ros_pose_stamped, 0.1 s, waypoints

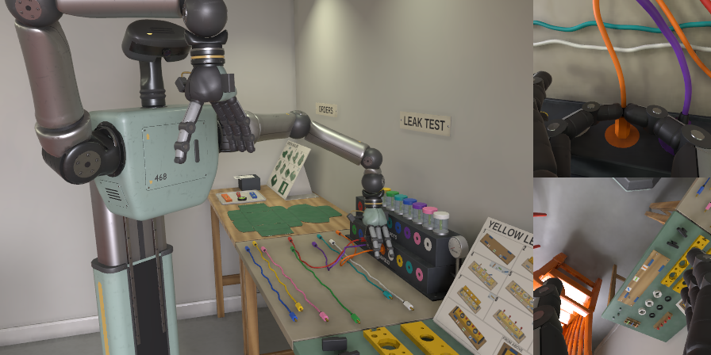R 455 -167 510, 0 0 -100, 0 100 0, 126, tips 0 -75 145, 23 74 147, 0 74 147, -23 74 147. L 327 642 49, 11 -15 -98, -79 59 -17, 0, tips 0 11 130, 23 -78 144, 0 -7 132, -23 -89 140. Base. Camera 1112 -753 628, -66 73 -20, 75 66 -4
right_pose: {position: {x: 0.4546, y: -0.1671, z: 0.5099}, orientation: {x: 0.000, y: -1.000, z: -0.001, w: 0.000}}
right_gripper: {position: 0.1261}
right_thumb: {thumb_x: 0.0000, thumb_y: -0.0753, thumb_z: 0.1451}
right_index: {index_x: 0.0230, index_y: 0.0736, index_z: 0.1467}
right_middle: {middle_x: 0.0000, middle_y: 0.0736, middle_z: 0.1467}
right_ring: {ring_x: -0.0230, ring_y: 0.0736, ring_z: 0.1467}
left_pose: {position: {x: 0.3266, y: 0.6417, z: 0.0487}, orientation: {x: -0.441, y: 0.893, z: -0.091, w: 0.014}}
left_gripper: {position: 0.0005}
left_thumb: {thumb_x: 0.0000, thumb_y: 0.0110, thumb_z: 0.1301}
left_index: {index_x: 0.0230, index_y: -0.0782, index_z: 0.1445}
left_middle: {middle_x: 0.0000, middle_y: -0.0071, middle_z: 0.1321}
left_ring: {ring_x: -0.0230, ring_y: -0.0886, ring_z: 0.1403}
base: {forward: 0.0000, left: 0.0000, turn_left: 0.000}

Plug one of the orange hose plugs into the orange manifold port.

right_pose: {position: {x: 0.4557, y: -0.1655, z: 0.5096}, orientation: {x: 0.000, y: -1.000, z: 0.000, w: 0.001}}
left_pose: {position: {x: 0.3422, y: 0.6533, z: 0.0526}, orientation: {x: -0.435, y: 0.896, z: -0.091, w: 0.018}}
left_gripper: {position: 0.0000}
left_thumb: {thumb_x: 0.0000, thumb_y: -0.0030, thumb_z: 0.1201}
left_index: {index_x: 0.0230, index_y: -0.0771, index_z: 0.1455}
left_middle: {middle_x: 0.0000, middle_y: 0.0159, middle_z: 0.1140}
left_ring: {ring_x: -0.0230, ring_y: -0.0889, ring_z: 0.1403}
base: {forward: 0.0003, left: 0.0003, turn_left: 0.000}
